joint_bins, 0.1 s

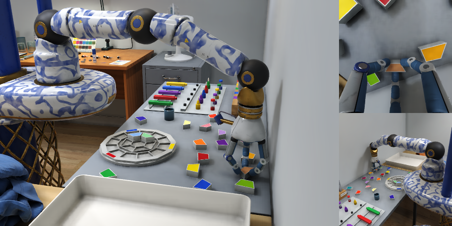R joints 10 81 -16 34 17 67 -52, 685 -162 802, -1 0 -100, 84 54 -1, 26, tips 0 -21 146, 18 10 146, -18 10 146. Torso joints 574. Base. Camera 695 -977 1253, -24 91 -35, 97 25 -1

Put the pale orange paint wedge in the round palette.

128 126 128 130 128 128 128 21 128 128 128 128 128 128 128 128 128 128 128 128 128
